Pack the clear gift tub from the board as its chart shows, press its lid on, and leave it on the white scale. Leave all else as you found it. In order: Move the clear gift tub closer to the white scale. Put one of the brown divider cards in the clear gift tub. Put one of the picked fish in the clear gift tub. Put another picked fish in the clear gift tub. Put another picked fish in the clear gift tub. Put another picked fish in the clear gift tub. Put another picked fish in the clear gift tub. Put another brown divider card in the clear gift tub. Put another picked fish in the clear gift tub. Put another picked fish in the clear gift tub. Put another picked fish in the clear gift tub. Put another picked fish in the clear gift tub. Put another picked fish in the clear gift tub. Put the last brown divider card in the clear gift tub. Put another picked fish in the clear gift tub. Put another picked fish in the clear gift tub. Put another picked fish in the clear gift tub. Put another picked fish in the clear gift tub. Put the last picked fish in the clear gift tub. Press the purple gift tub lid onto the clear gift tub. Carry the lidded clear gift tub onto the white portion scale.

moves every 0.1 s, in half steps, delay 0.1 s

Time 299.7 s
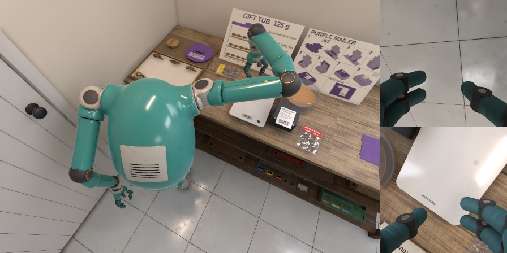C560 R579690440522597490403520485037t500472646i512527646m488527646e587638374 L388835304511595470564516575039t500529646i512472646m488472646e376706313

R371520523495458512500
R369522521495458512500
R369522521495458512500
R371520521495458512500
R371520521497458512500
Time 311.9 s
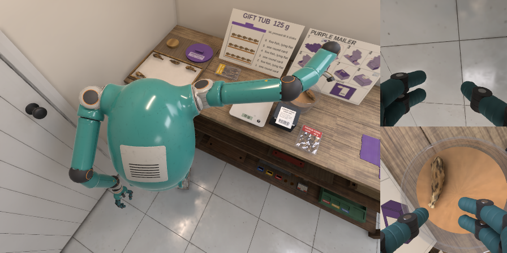C560 R651695424517598510417519448033t500474646i512525646m488524646e586639369 L388835304511595470564516575039t500529646i512472646m488472646e376705313

R375496549498492504500e488490473
R375500545496492504500e489488483
R375504541496492504500e493494490
R372508535498492504500e496496494
R372508533498490506500e500498502
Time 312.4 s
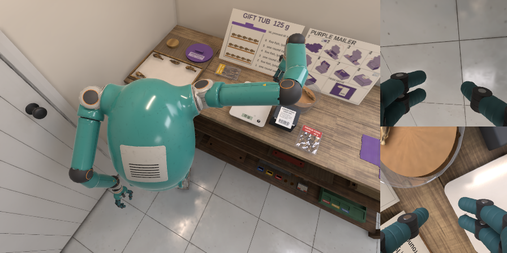C560 R615693437515599508422517440033t500474646i512525646m488524646e583636361 L388835304511595470564516575039t500529646i512472646m488472646e376706313

R372510531496490506500e505500512
R370512533498492504500e510502523
R372512531498492504500e511500535
R372510531496490504500e515502547
R372512529496490506500e519510563
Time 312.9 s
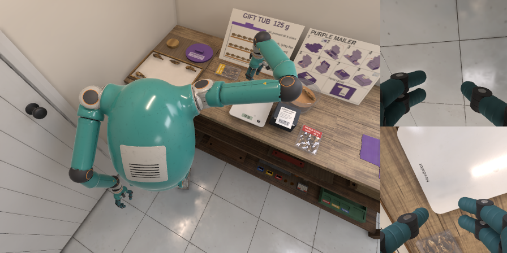C560 R580696445512599507426514434033t500474646i512525646m488524646e584635365 L388835304511595470564516575039t500529646i512472646m488472646e376705313

R372512529498492506500e520516577
R374510529498492504500
R374510529498492504500
R374510529496492504500
R372510529496492504500
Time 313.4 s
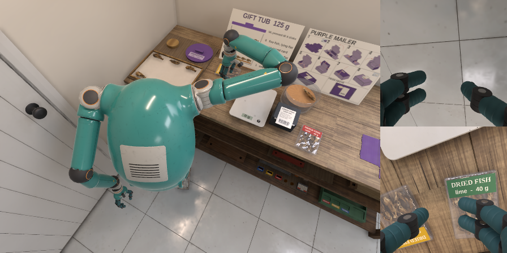C560 R545699452508599506432510428033t500474646i512525646m488524646e588639388 L388835304511595470564517575039t500529646i512472646m488472646e375705313

R372510529498490504500
R372510527498490502500e460530647
R372510527498492502500e440524645
R372510527498492504500
R372512527498492504500
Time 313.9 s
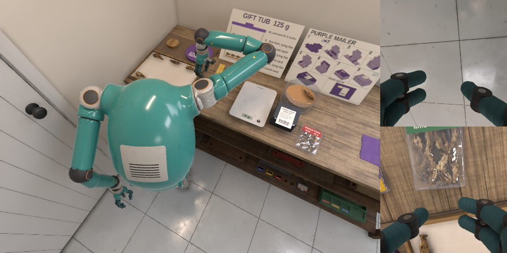C560 R511702459506600504437507422033t500474646i512525646m488524646e579648428 L388835304511595470564516575039t500529646i512472646m488472646e375706313

R374510527498492504500
R374510527498490504500
R372510527500490504500e386512582
R372510527500492504500e383508569
R372510527500492504500e384506554
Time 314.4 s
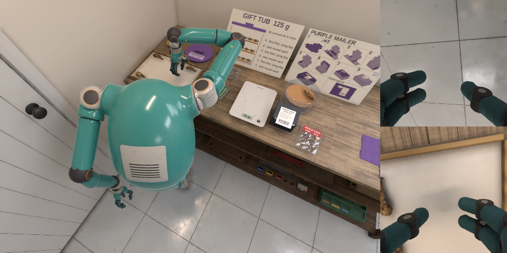C560 R476704466503600503444504417033t500474646i512525646m488524646e551653456 L388835304511595470564517575039t500529646i512472646m488472646e375706313

R374510527500490504500
R374510527500490504500
R374514527498492504500
R374510529500492504500
R378510529500490504500
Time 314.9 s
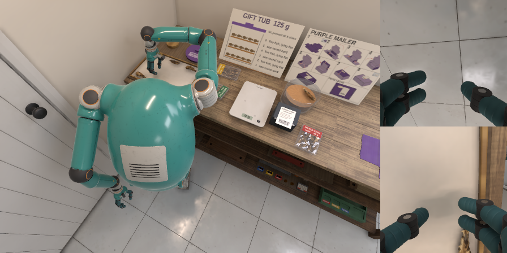C560 R441707473500600501450501413033t500474646i512525646m488524646e518656467 L388835304511595470564516575039t500529646i512472646m488472646e375706313

R386508528500492504500
R409508523500494504500
R437504517
R471502510
R492500503502498502500
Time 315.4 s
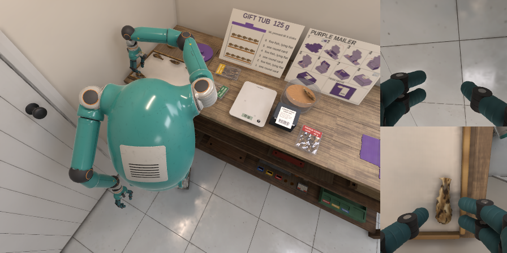C560 R416709478499600501455500411033t500474646i512525646m488524646e491657465 L388835304511595470564516575039t500529646i512472646m488472646e375705313

hold
hold
R493520513498498498500t500496500i500504500m500505500
R485540521498496494500
R487546517498496496500m500504500
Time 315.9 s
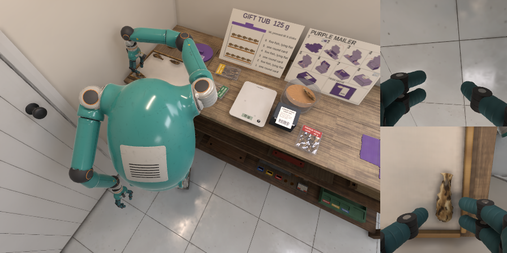C560 R416710479499600501456500410034t500474646i512525646m488525646e489658464 L388835304511595470564516575039t500529646i512472646m488472646e376705313

R493540509
R501524508500498500500
R505510512
R505506512
R505510510
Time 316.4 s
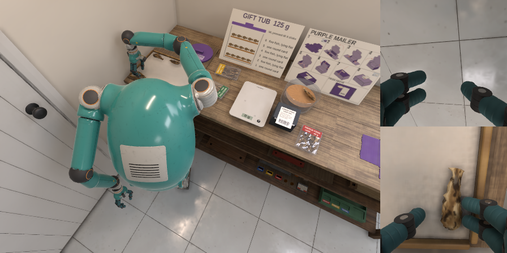C560 R414719483501600500459500409041t500470646i512529646m488529647e486662463 L388835304511595470564516575039t500529646i512472646m488472646e376705313

R503516508
R502520504
R500516500
hold
hold
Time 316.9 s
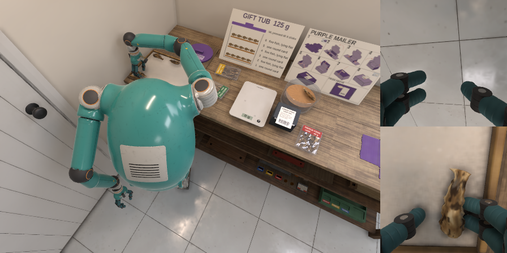C560 R415723485501600500459500409041t500470646i512529646m488529646e486664463 L388835304511595470564516575039t500529646i512472646m488472646e376705313

hold
hold
Rt500505499i500496500m500496500
hold
Rt500505500i500496500
Rt500504500i500496500m500495500
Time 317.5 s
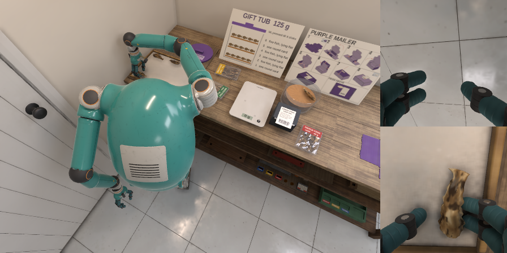C560 R415723484501600500459500409037t500473645i512526646m488528646e486664463 L388835304511595470564516575039t500529646i512472646m488472646e376705313

Rt500504500i500496500
Rt500505500i500496500m500495500
Rt500504500i500496500m500495500
Rt500504500i500496500m500495500
Rt500504500i500496500m500495500
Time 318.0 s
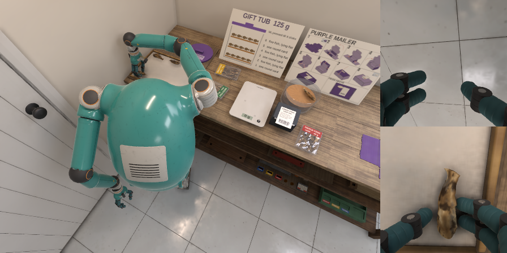C560 R415723484500600500459500409026t500479645i512521646m488524647e486664463 L388835304511595470564516575039t500529646i512472646m488472646e376705313

Rt500504500i500496500m500495500
Rt500504500i500496500m500495500
Rt500499500i500501500m500495500
Rm500495500
Rm500494500
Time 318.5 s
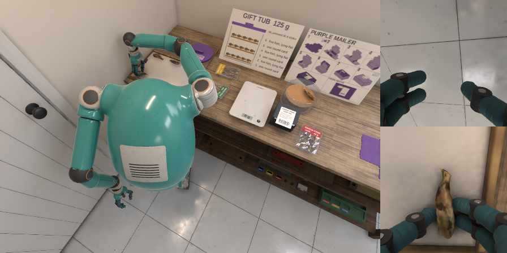C560 R415723484500600499459500409019t500483645i512518647m488520647e486664463 L388835304511595470564516575039t500529646i512472646m488472646e376705313

hold
Rm500494499
Rm500493499
hold
Rt500503499i500498500m500497499
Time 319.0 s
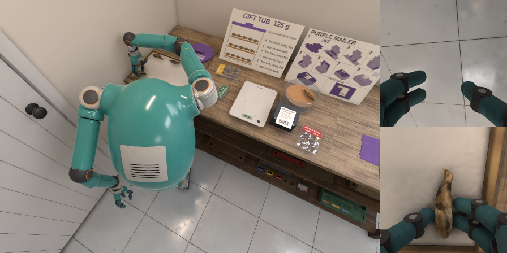C560 R415723484500600499459500409020t500481645i512519646m488517647e486664463 L388835304511595470564516575039t500529646i512472646m488472646e376705313

Rt500507498i500496499m500496498
Rt500510497i500494498m500494498
Rm500493498
R502486502i500494498
R502462502m500492497
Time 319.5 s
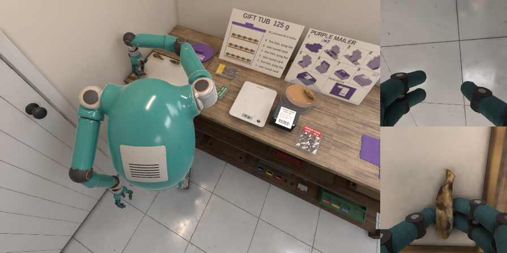C560 R415723484500600500459500409016t500483645i512518646m488516647e486664463 L388835304511595470564516575039t500529646i512472646m488472646e376705313

R516442495
R543438487500496498500
R575452479500492500500
R602472473498490500500
R620486467498490500500
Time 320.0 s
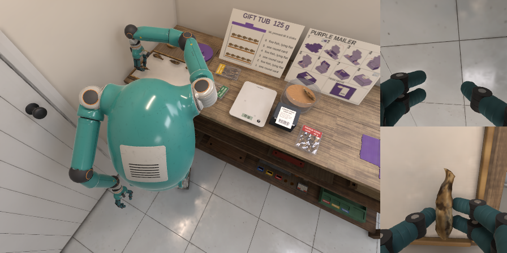C560 R424710482501600500461501408016t500483645i512517646m488516646e496657466 L388835304511595470564516575039t500529646i512472646m488472646e376705313

R624490465498488498500
R624490465498488498500
R622490467498488500500
R624490467498488500500
R624490467498488498500
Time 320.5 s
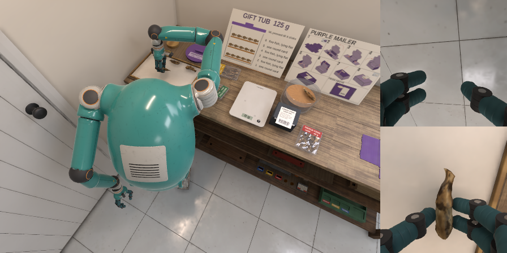C560 R457706474500600501471501404016t500483645i512517646m488515646e530656465 L388835304511595470564516575039t500529646i512472646m488472646e376705313

R624488467498488498500e614490446
R624488469498486498500e617484431
R624490469498488500500
R622490469498488500500
R622490467498488498500
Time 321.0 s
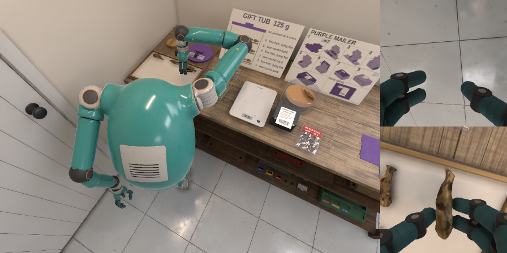C560 R490703465501600501482501402016t500483645i512517646m488515646e562654449 L388835304511595470564517575039t500529646i512472646m488472646e376705313

R622488467498488498500
R622488469498488500500
R622488469500488500500
R622490467500488500500
R624490467500488498500
